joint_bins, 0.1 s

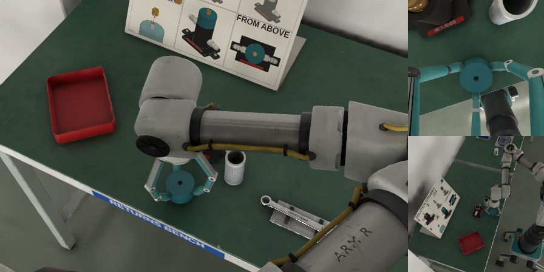R joints 100 31 -105 135 85 -79 -114, 403 -15 35, 0 0 -100, -78 -62 0, 50, tips 0 -31 199, 27 16 199, -27 16 199. Torso joints 290. Base. Camera 39 -253 845, 50 26 -83, 45 -89 0

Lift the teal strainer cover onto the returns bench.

128 128 128 128 128 128 128 52 128 128 128 128 128 128 128 128 128 128 128 128 128
